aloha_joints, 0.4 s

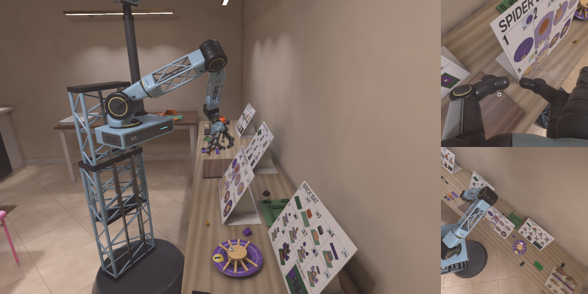R joints -30 61 52 119 89 -79 65, 384 461 230, 54 -22 -81, -27 -96 9, 18, tips 0 -22 158, 30 125 157, 0 19 160, -30 124 157. Torso joints 719. Base. Camera 1153 -839 792, -50 80 -34, 85 53 -2
[-0.526, 1.071, 0.900, 2.081, 1.546, -1.375, 1.134, 0.12, 0.000, -0.022, 0.158, 0.030, 0.125, 0.157, 0.000, 0.019, 0.160, -0.030, 0.124, 0.157, 0.719, 0.000, 0.000, 0.000]

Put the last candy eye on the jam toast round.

[-0.644, 1.258, 0.826, 1.926, 1.501, -1.370, 1.193, 0.12, 0.000, -0.022, 0.158, 0.030, 0.125, 0.157, 0.000, 0.019, 0.160, -0.030, 0.124, 0.157, 0.720, 0.000, 0.000, 0.000]
